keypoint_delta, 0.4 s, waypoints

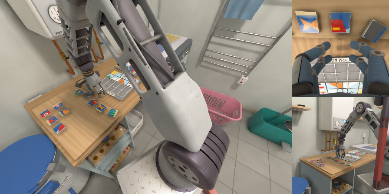R -303 487 468, 1 100 1, -85 0 53, 42, tips 18 -29 146, 18 29 147, -18 29 146, -18 -29 147. Base. Camera 1345, 0 75 66, 100 0 0

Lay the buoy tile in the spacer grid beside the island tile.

R365509527495500504503500501t500500500i500500500m500500500r500500500 B500500500
